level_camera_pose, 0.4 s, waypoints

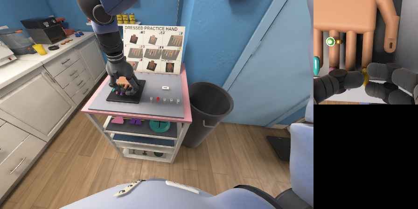R -155 362 414, 1 100 7, 99 0 -12, 1, tips 0 -14 158, 15 11 160, -15 10 160. Camera 431, 0 74 67, 100 0 0
R461590354501600507599500488001t500500500i500500500m500500500

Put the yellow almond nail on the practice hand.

R461590354501600506599500488007t500496500i500504500m500504500
